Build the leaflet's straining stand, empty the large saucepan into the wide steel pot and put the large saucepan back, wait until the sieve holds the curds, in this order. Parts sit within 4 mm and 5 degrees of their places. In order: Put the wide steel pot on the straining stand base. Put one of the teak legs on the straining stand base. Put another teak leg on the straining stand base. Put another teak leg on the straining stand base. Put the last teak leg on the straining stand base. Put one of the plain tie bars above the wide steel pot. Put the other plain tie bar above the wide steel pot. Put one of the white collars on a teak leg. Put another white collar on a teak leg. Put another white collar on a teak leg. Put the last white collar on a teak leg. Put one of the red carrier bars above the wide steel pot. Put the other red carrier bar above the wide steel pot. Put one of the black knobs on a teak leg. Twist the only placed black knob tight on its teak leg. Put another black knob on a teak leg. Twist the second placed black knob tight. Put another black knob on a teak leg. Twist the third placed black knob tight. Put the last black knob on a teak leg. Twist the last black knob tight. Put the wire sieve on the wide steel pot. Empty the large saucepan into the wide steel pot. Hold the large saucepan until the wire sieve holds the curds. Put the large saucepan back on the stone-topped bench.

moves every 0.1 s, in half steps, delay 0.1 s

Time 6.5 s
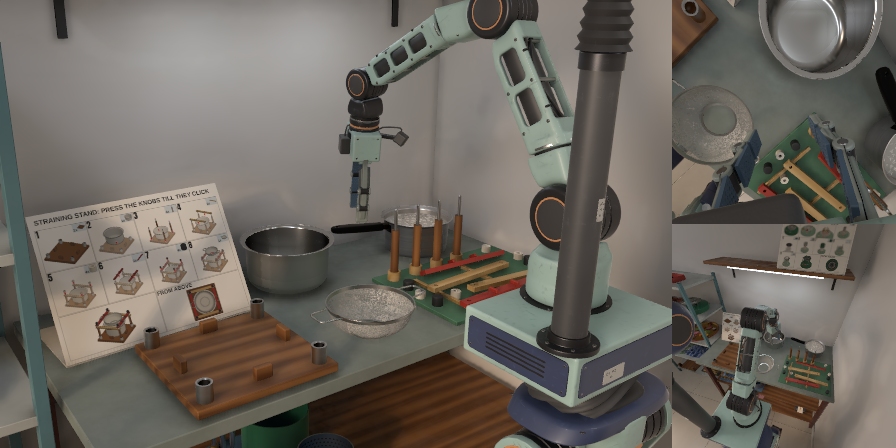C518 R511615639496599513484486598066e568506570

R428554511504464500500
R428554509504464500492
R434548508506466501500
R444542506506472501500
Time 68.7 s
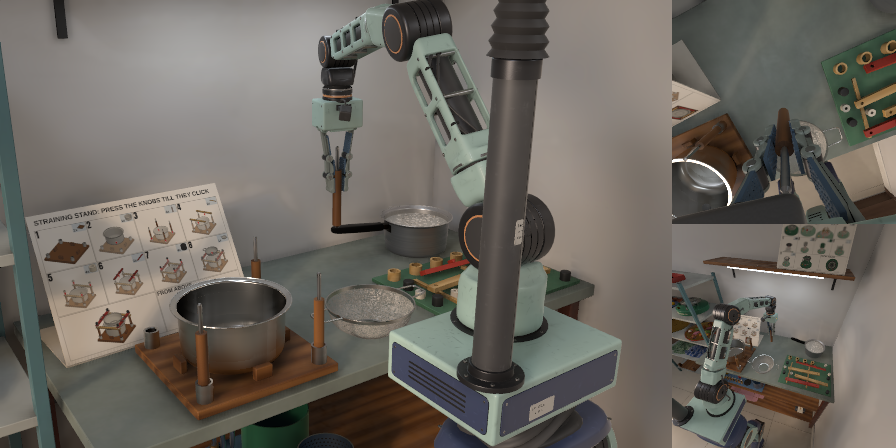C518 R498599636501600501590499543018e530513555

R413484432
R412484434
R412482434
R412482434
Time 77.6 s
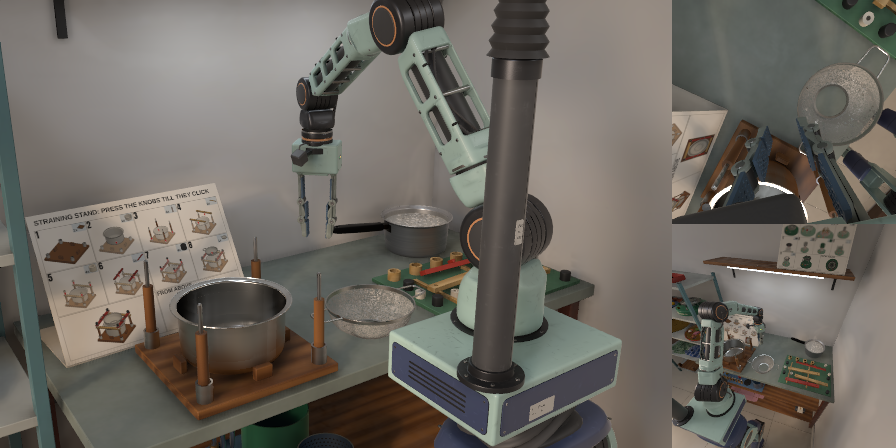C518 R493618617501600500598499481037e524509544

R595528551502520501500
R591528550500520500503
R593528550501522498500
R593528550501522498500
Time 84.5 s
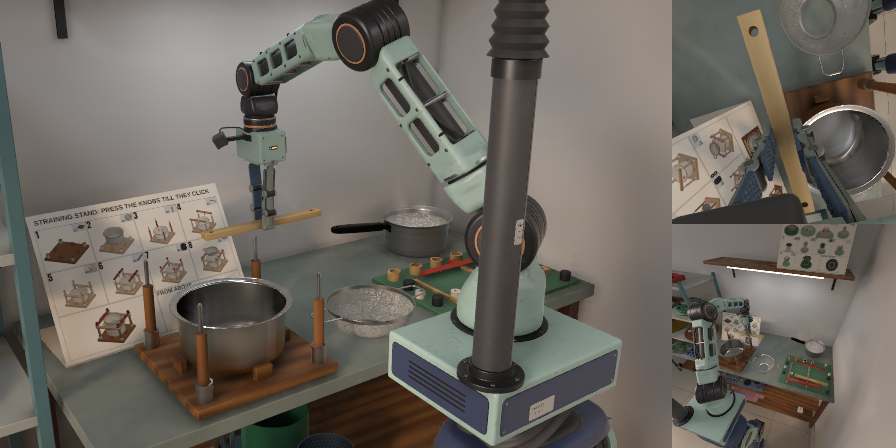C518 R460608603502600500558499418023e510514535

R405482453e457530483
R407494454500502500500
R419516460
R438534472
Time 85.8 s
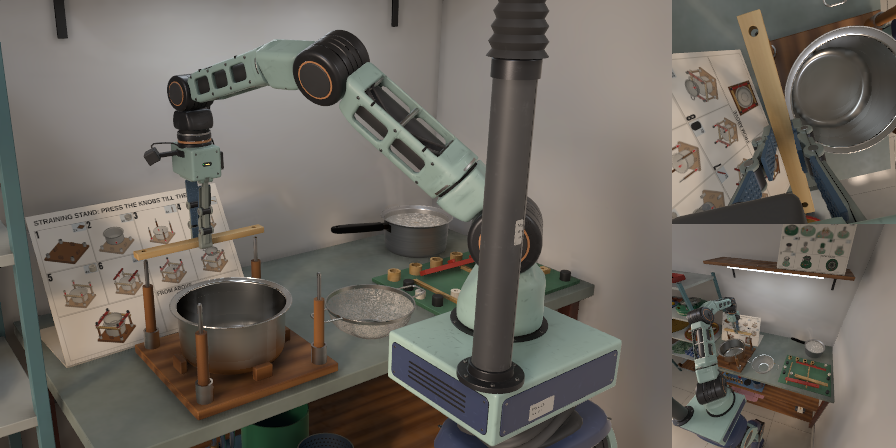C518 R433614590502600500557499418023e496526532

R503508499503502504500
R500508500504502502500
R500512500502500501500
R500510500
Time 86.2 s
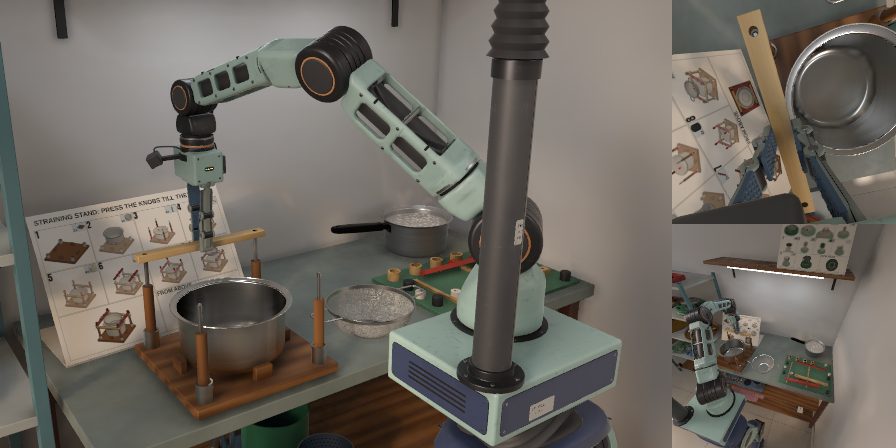C518 R433616590500600502556502417023e496524530

R502512501
R500512500
R500512500
R500510500
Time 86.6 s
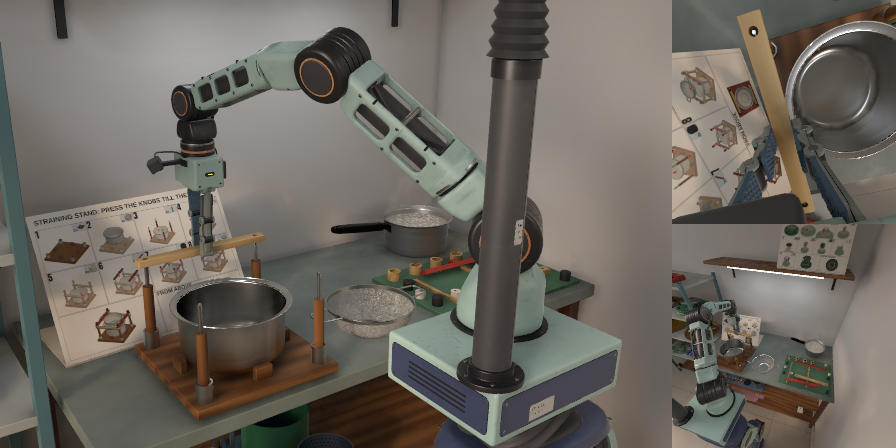C518 R434618590500600502557502418023e496525530

R500510500
R500510500
R500512500
R500512500
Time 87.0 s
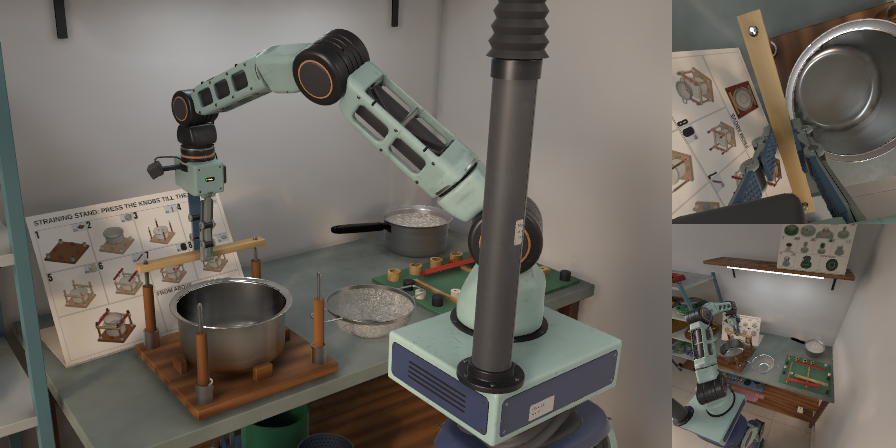C518 R434621590500600502557502418023e496525530

R500512500
R500510500
R500510500
R500512500
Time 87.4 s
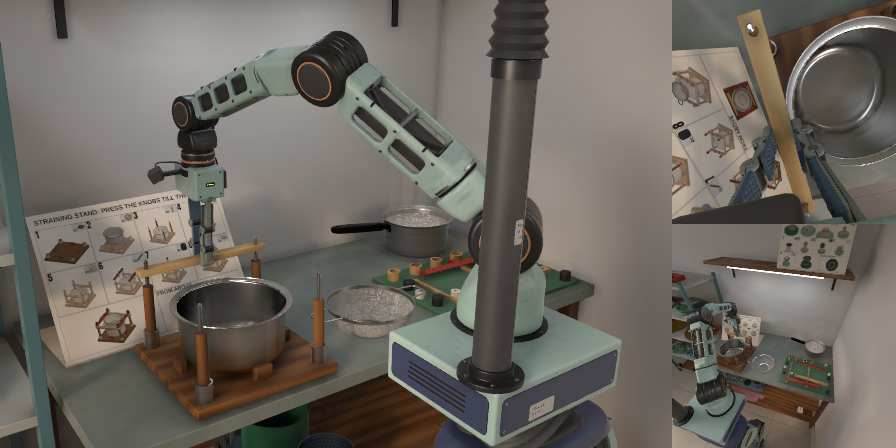C518 R434623590499600502557502418023e495526531

R500512500
R500512500
R500510500
R500510500
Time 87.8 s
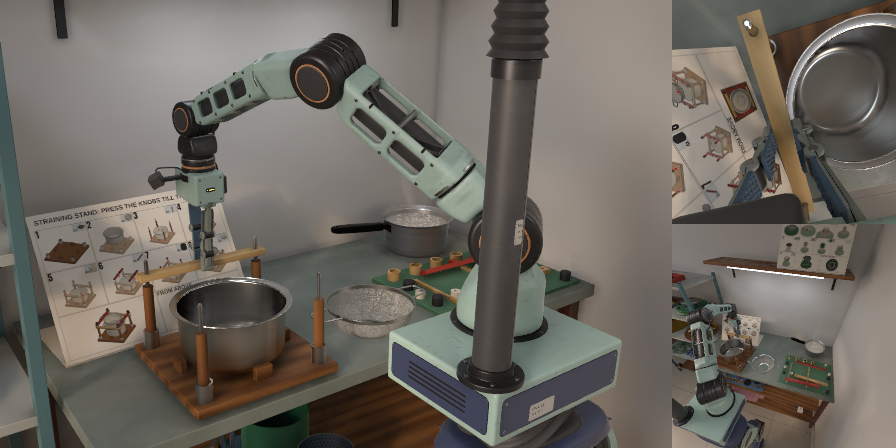C518 R434626590500600502557502418023e494527531

R500510500
R500512500
R500512500
R500510500
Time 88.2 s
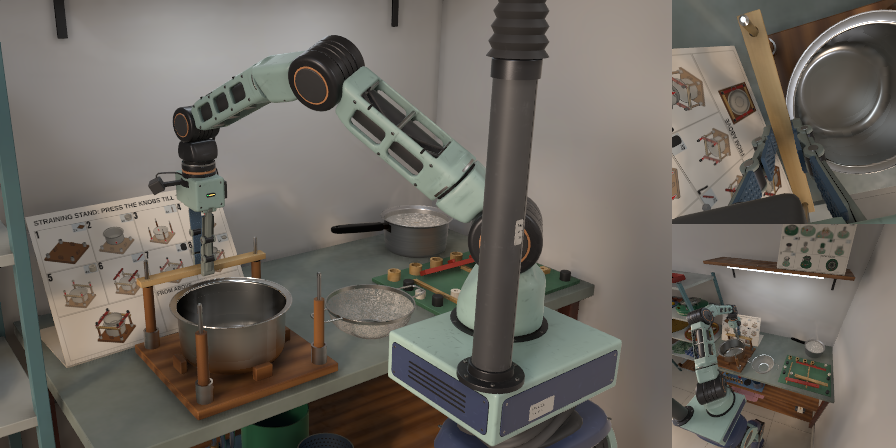C518 R434628590500600502557502418023e494528531

hold
hold
hold
R500504500501500498516
hold
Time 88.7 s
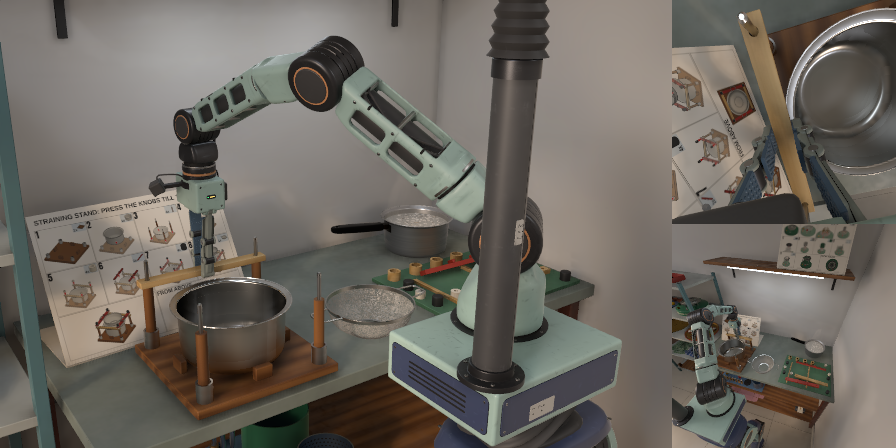C518 R434629590499600502557502418023e494528531

hold
hold
hold
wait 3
R500482500
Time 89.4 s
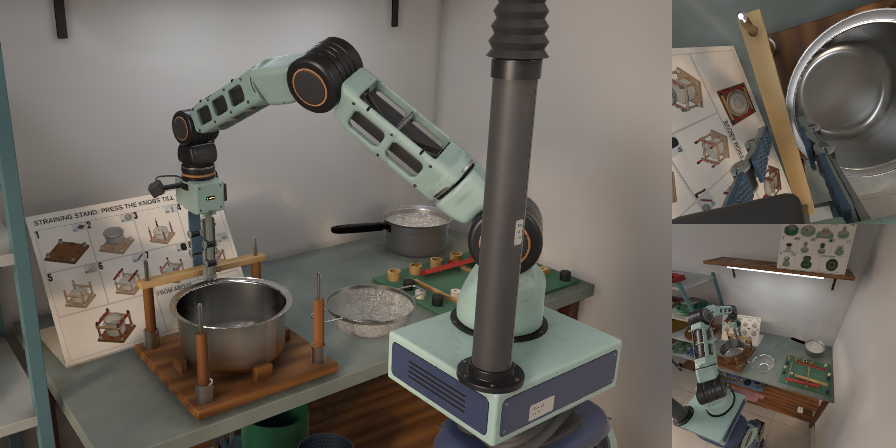C518 R434629590500600502557502418039e493528531

R501462498
R503436499
R508418502
R532414511
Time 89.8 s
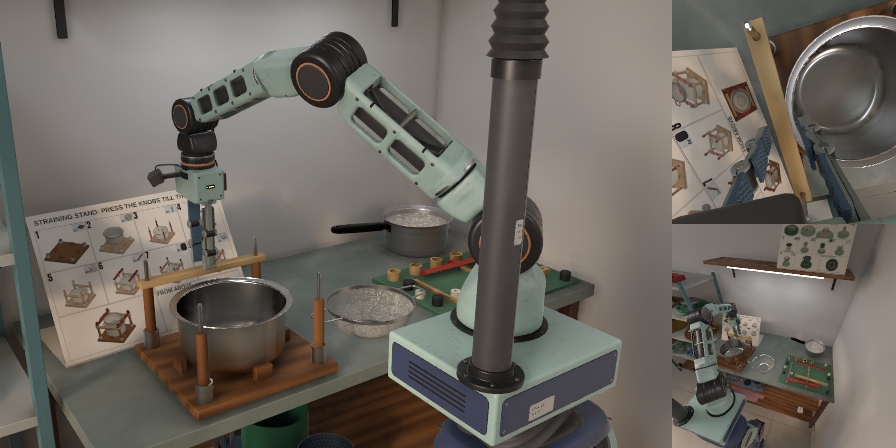C518 R434622590500600502556502418039e495525530

R560428523499500502500
R586460534
R599494538
R601518539498500499500
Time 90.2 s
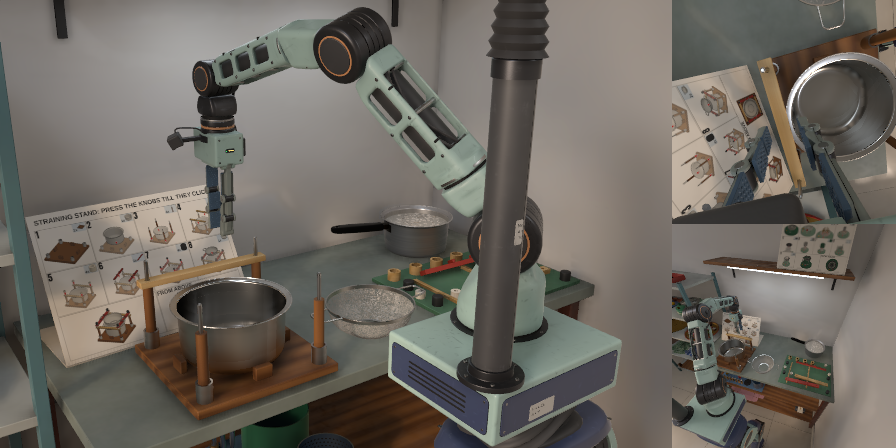C518 R445607594499600502556503418039e505516530

R599526540
R600528541498502499500
R601530539
R599530538
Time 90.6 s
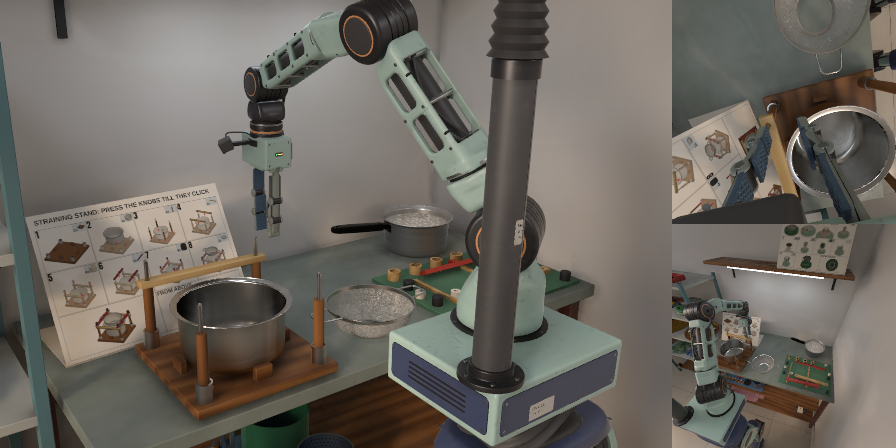C518 R467612602498600501556502417039e514510533

R599530540500500500497
R600530541
R601530539497500501500
R601528539
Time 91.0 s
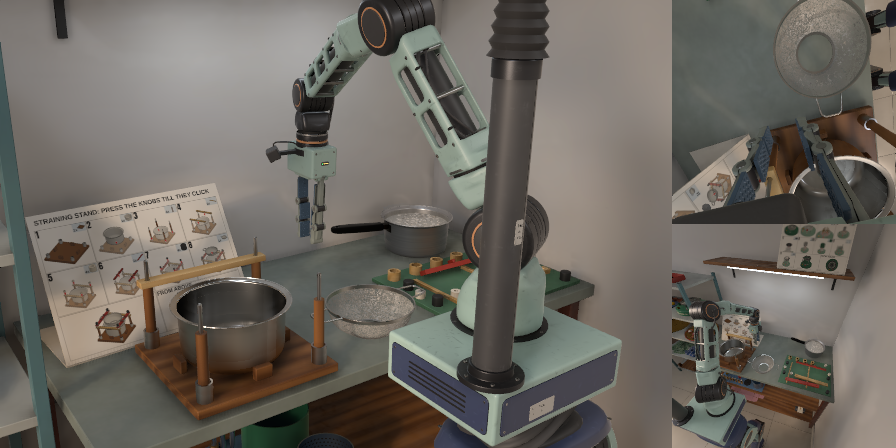C518 R489618611498600501556502417036e521508537

R600530541
R601530539e515506532
R601530539
R601530539500500500500
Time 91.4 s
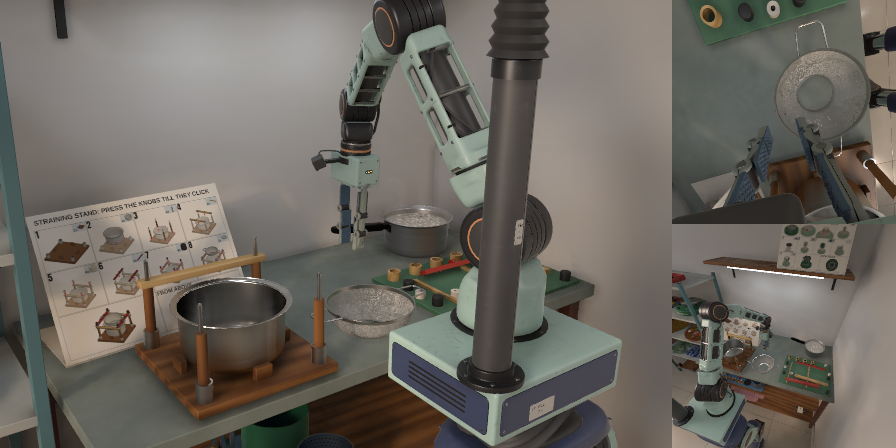C518 R511625619497600499556501417036e526509545

R600530541
R600528541
R601530539500500500500
R601530539
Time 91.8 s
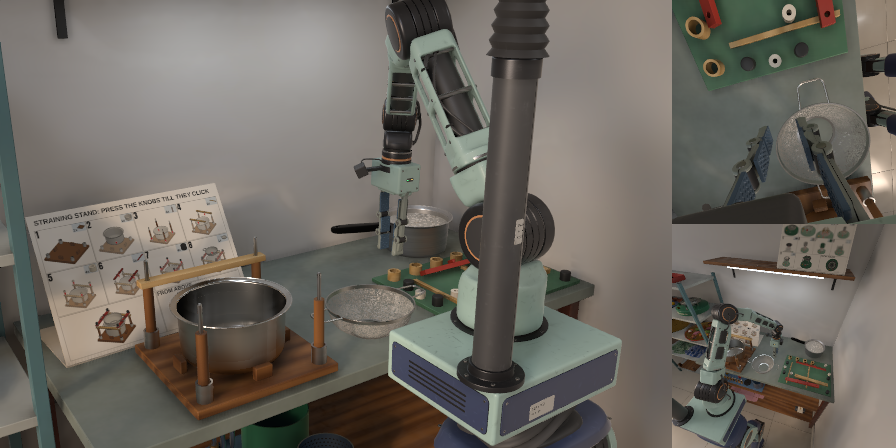C518 R533631627497600499556501417036e531512555

R599528540500502500500
R599530538
R601530539500500500500
R601530539
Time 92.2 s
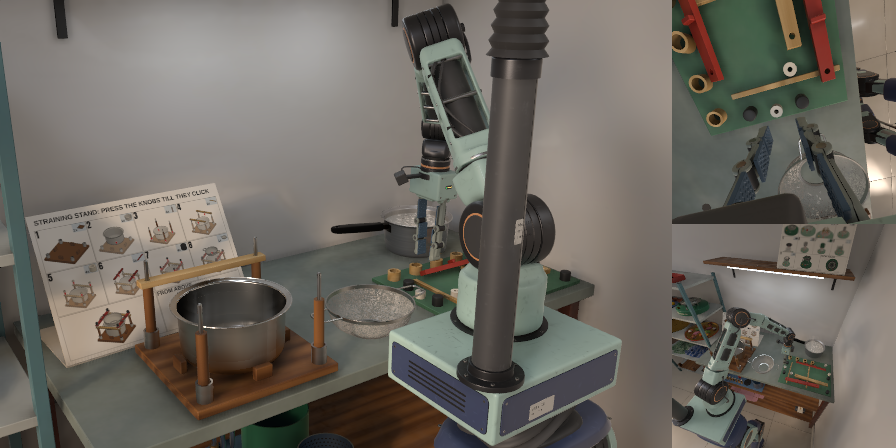C518 R555638635496600498556500417036e539517566

R600528541500500500497
R600528541
R599530538500500500500
R594528535
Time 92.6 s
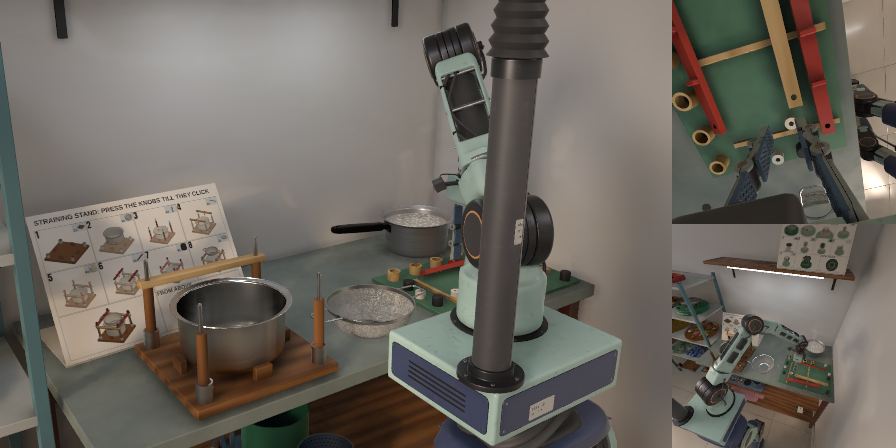C518 R577644643496600497556500417033e550526577

R581524531
R559518525
R539512517
R518504509
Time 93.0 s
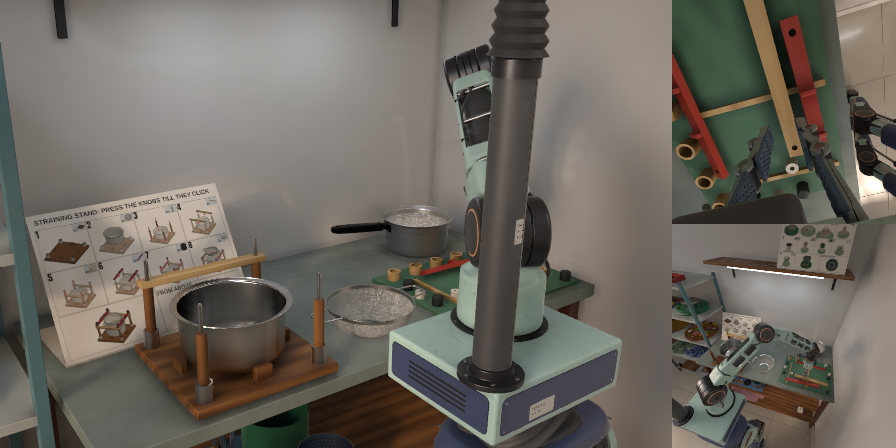C518 R595649650495600497556500417033e561535585

R506500501500500500500
hold
hold
R506504505501500498493
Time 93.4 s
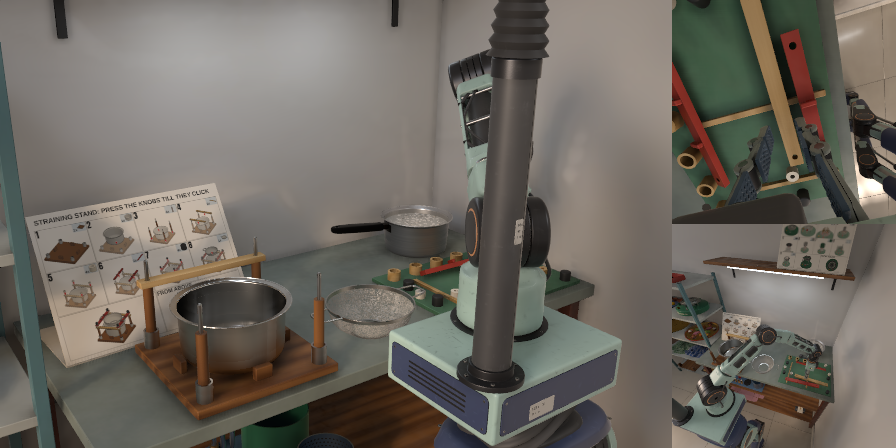C518 R597650650495600497556500417033e563537586

R518508513502500496478
R531512520502500496500
R537516525503500495467
R538520523504500496500
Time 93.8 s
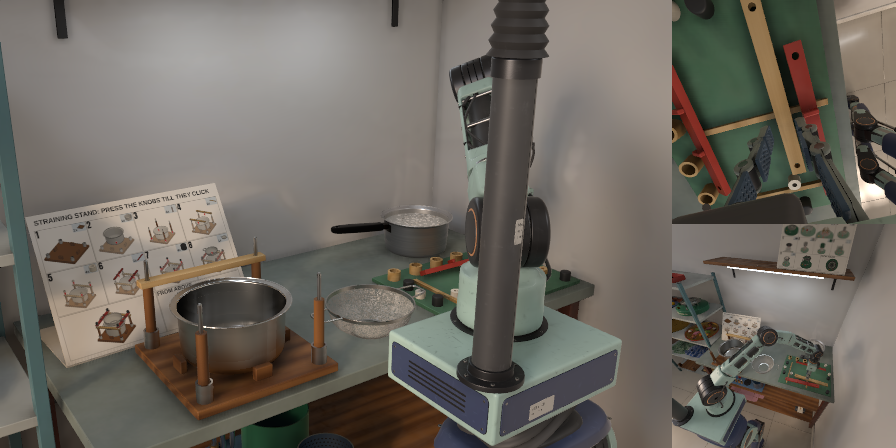C518 R601652653497600497556500417033e564540587

R531522520504500496500
R519522512
R508520506
hold
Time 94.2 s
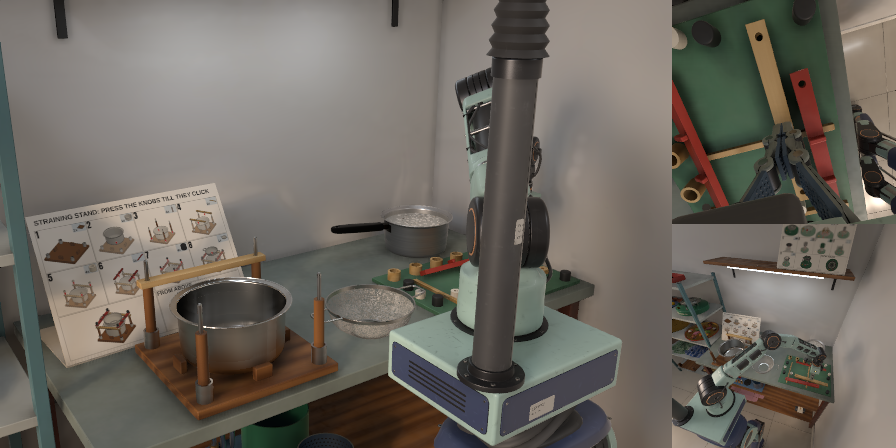C518 R607656657500600499556500417000e567545590

R500504500
R498500499
hold
hold
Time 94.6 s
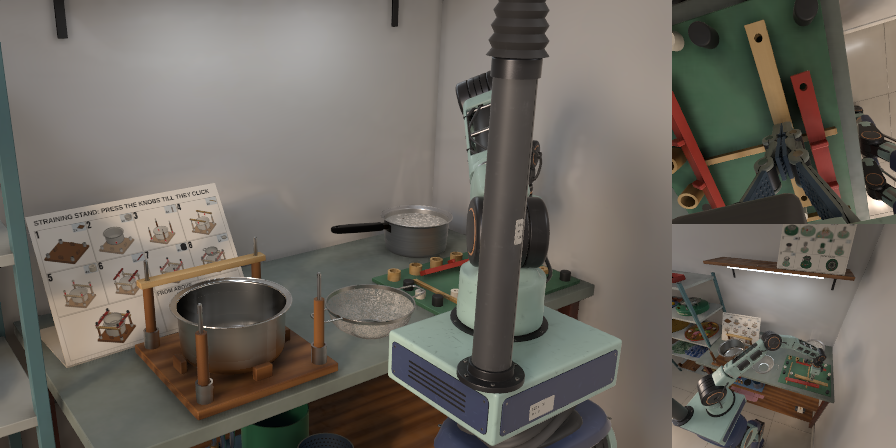C518 R607658657500600500556500417000e567546590

R500504500
R500508500
R500510500
R500508500
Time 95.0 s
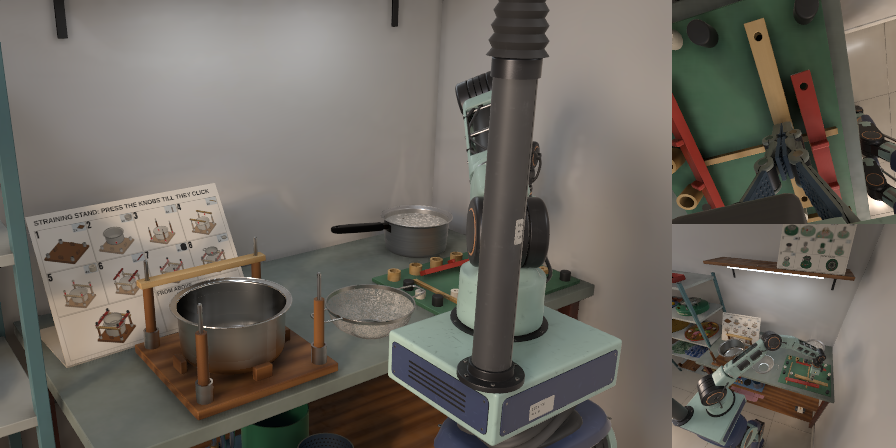C518 R607659657500600500556500417000e567546590

R500508500
R500510500
R500500500
hold
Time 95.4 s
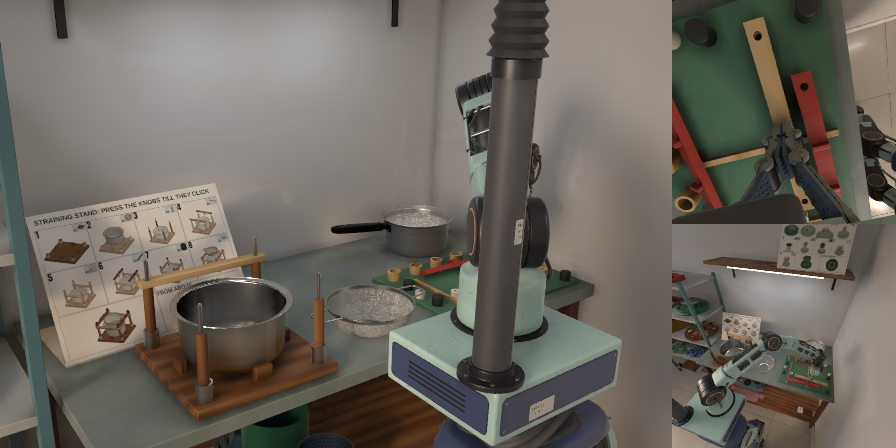C518 R607659657500600500556500417000e567547591

hold
hold
hold
hold
R497500505
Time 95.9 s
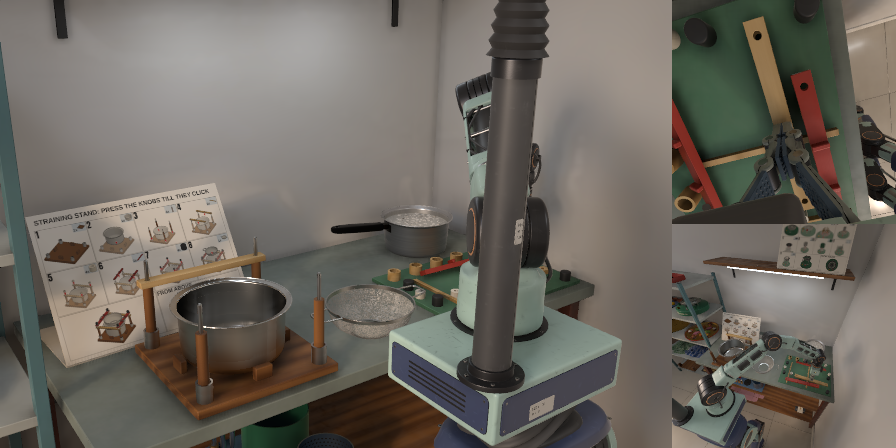C518 R607659657500600500556500417000e567547591

R493500510
R493502510
R494500508
R497492505
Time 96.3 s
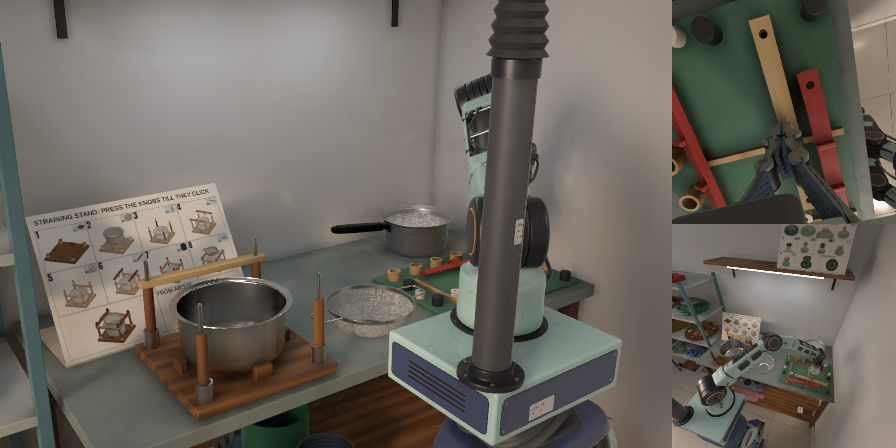C518 R606659659500600500556500417000e567548591

R499482502500500500538
R500470500
R500464500
R500466500
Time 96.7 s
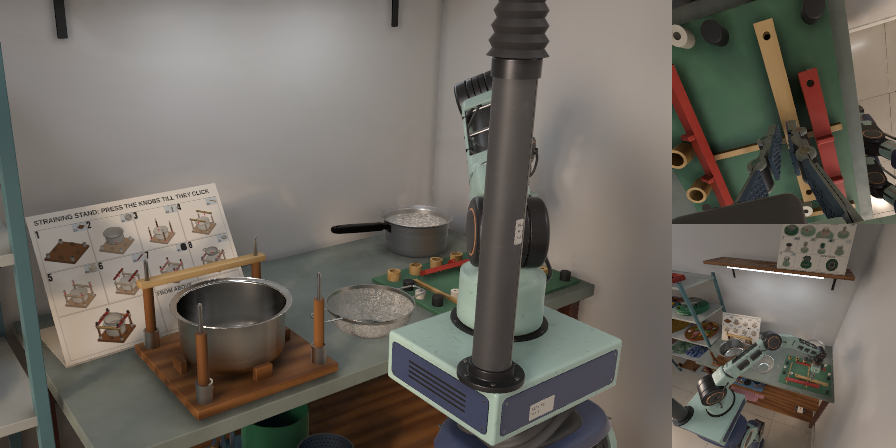C518 R606655659500600500556500417017e567546590

R501474498
R501486498
hold
hold
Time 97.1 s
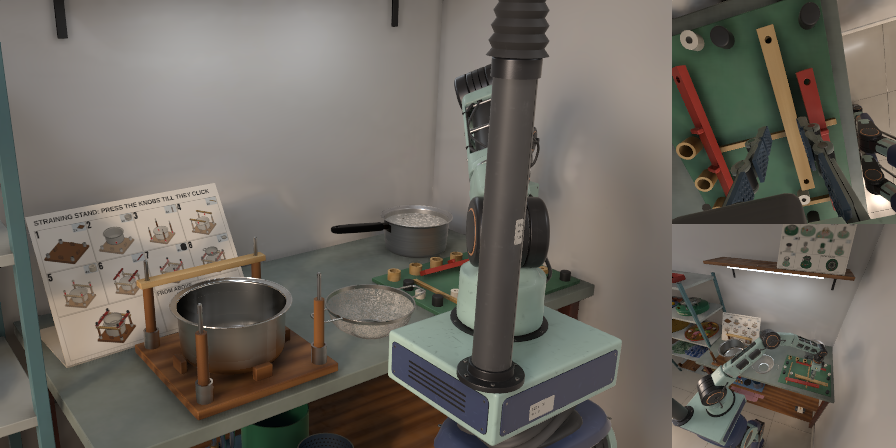C518 R606650659500600500556500417038e566543589

R502510496500500500481
R505518494500500500462
R506524492
R506528492
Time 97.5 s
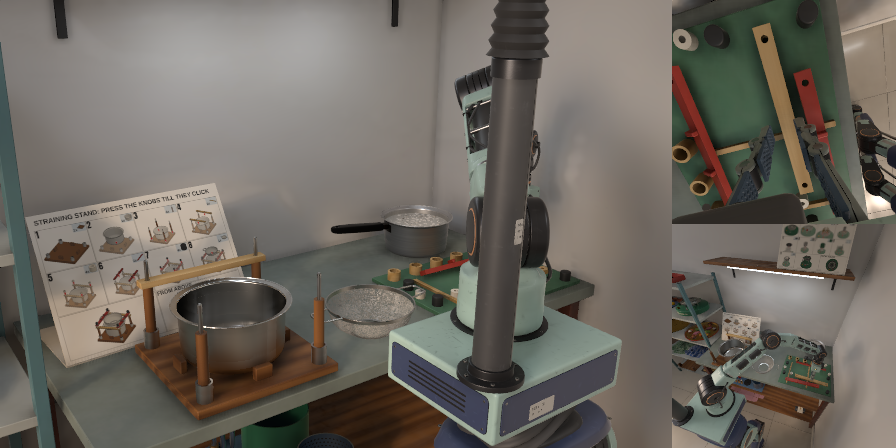C518 R607653658500600500556500417024e567544589

R503526495
R501520498
R500510500
hold
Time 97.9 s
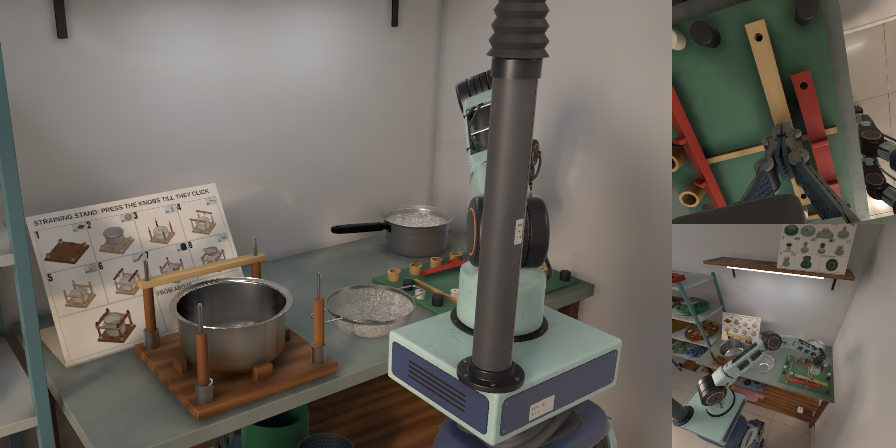C518 R607657657500600500556500417000e567545590

hold
R500500500
R500504500
R500508500
R500510500
R500508500
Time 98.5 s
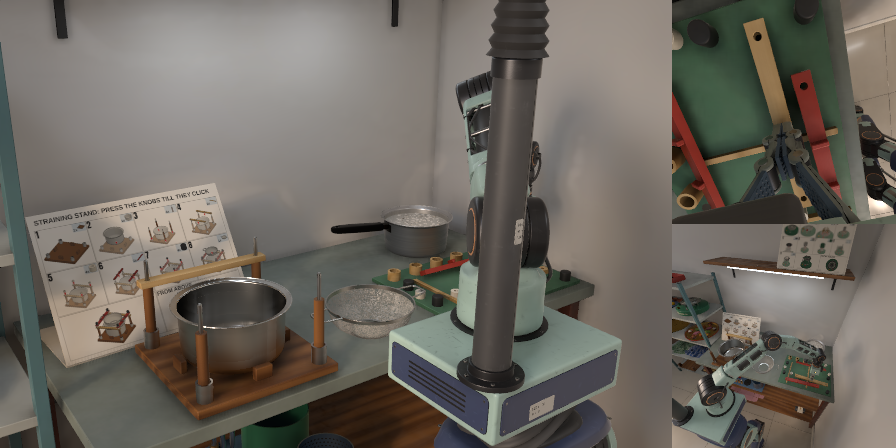C518 R607658657500600500556500417000e567546590

R500508500
R500510500
R500500500
hold
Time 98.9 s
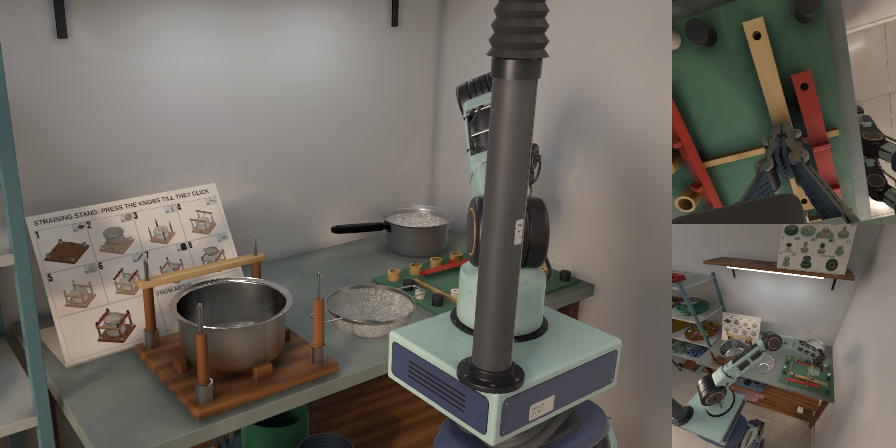C518 R607659657500600500556500417000e568547591

hold
hold
hold
hold
R498500504
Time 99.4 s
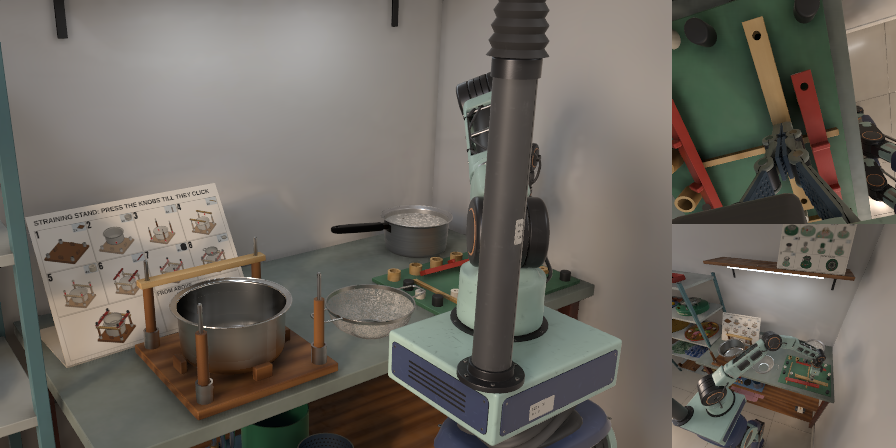C518 R607659657500600500556500417000e568547591

R496500507
R495500506
R496500504
R498492504
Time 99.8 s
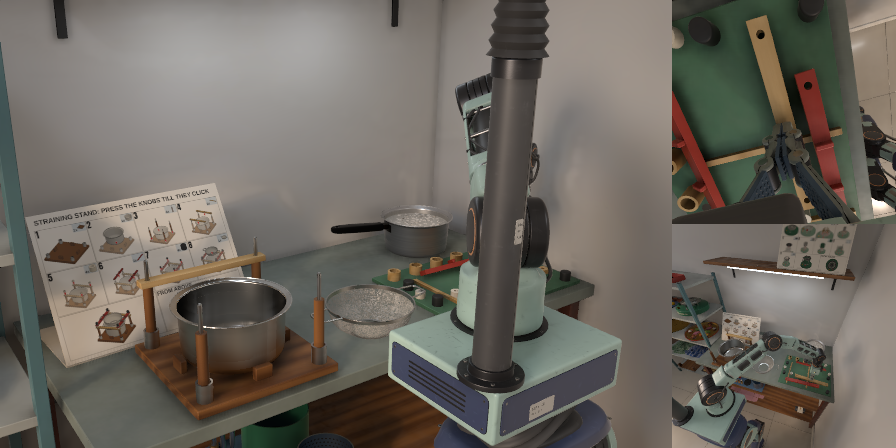C518 R606659658500600500556500417000e567547591

R499482502500500500538
R500470500
R500464500
R500466500
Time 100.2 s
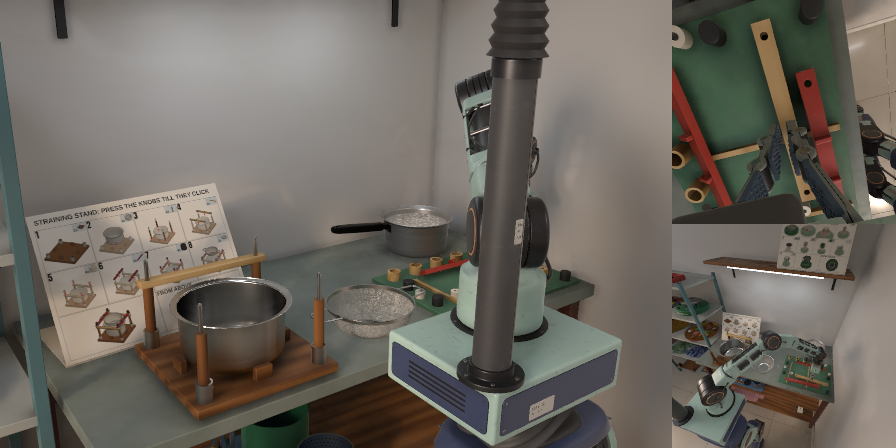C518 R606655658500600500556500417017e567545590

R500474500
R500486500
hold
hold
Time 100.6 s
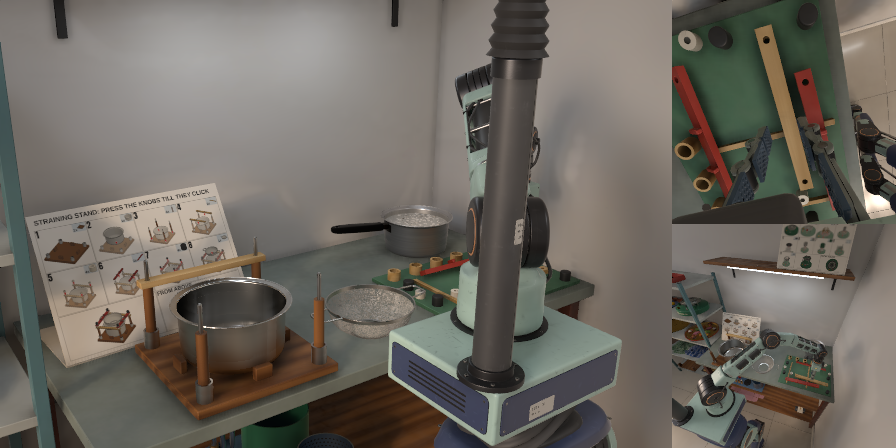C518 R606650658500600500556500417038e567543589

R504516496500500500470
R509530491500500500462
R508538493
R504532497
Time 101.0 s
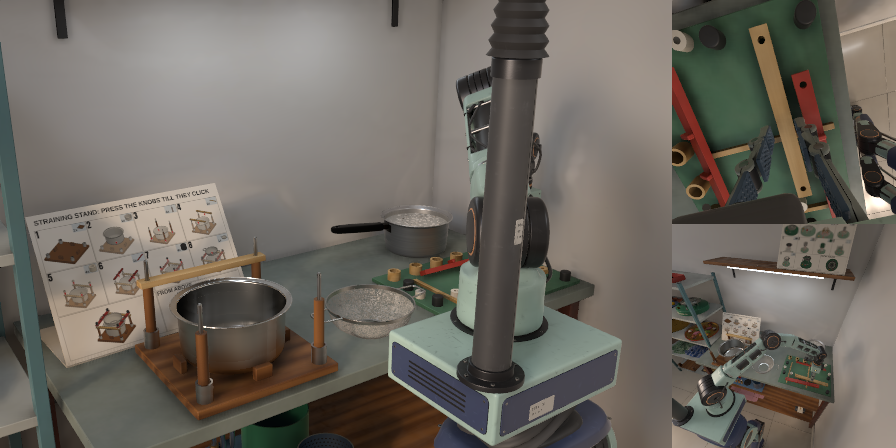C518 R607654657500600500556500417026e567544589

R501518498
R500506500
hold
hold
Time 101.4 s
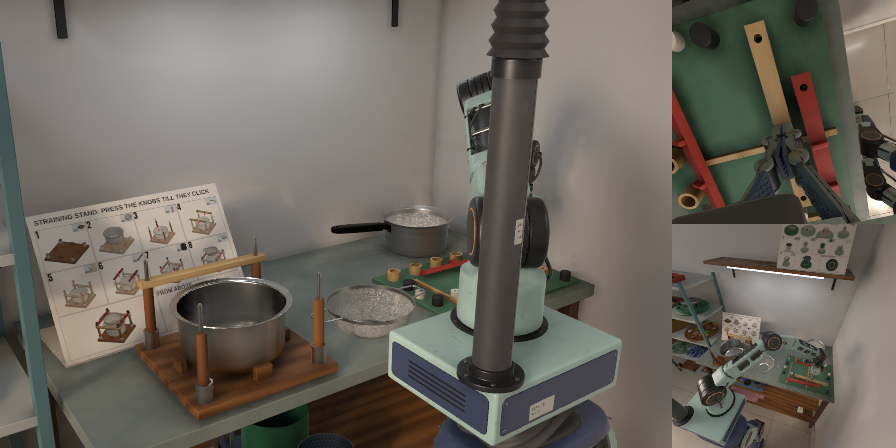C518 R608658657500600500556500417000e568546590

hold
R500504500
R500508500
R500510500
R500508500
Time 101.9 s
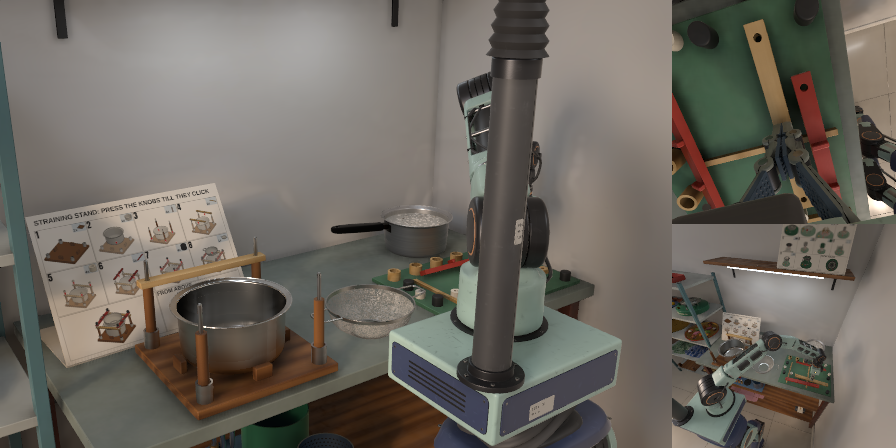C518 R608659657500600500556500417000e568546590

R500508500
R500510500
R500500500
hold
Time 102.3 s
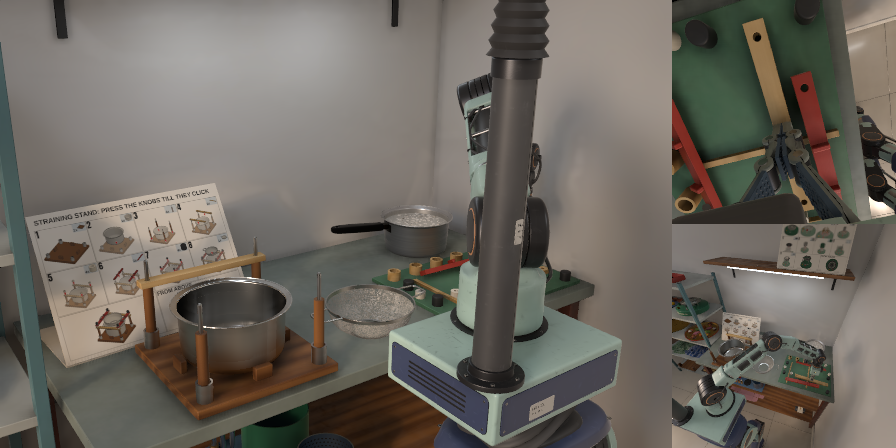C518 R608659657500600500556500417000e568547591

hold
hold
hold
hold
R498500504
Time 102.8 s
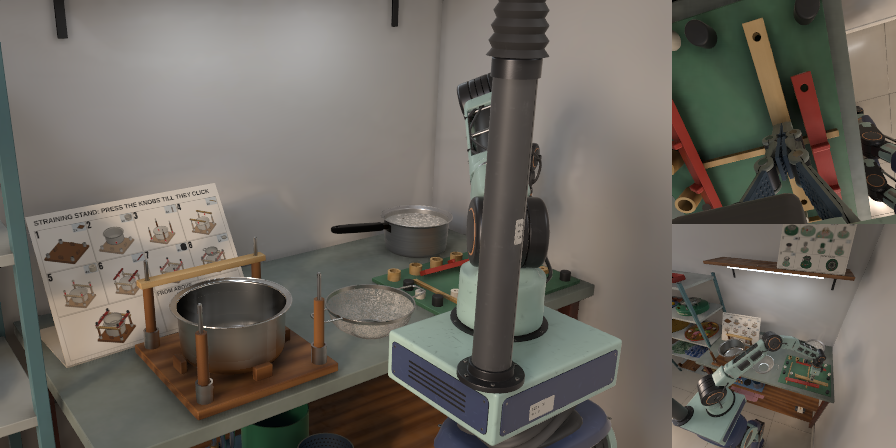C518 R608659657500600500556500417000e568547591

R496500507
R495500506
R496500504
R498492504
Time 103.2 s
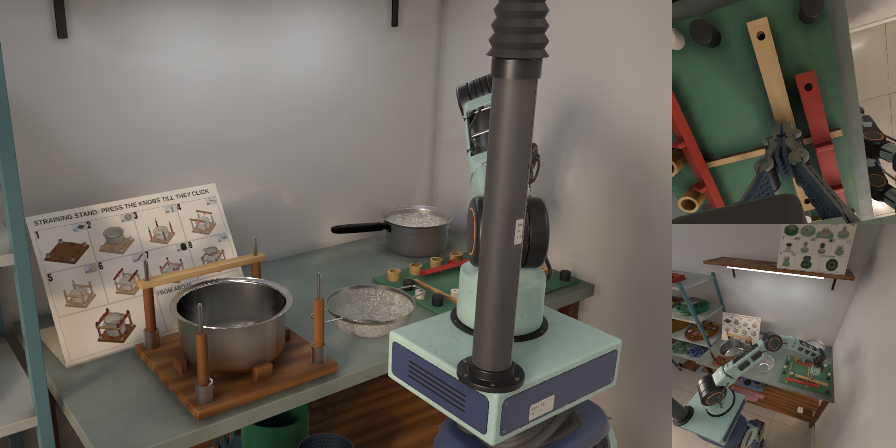C518 R607659658500600500556500417000e568547591

R499482502500500500538
R500470500
R500464500
R500466500
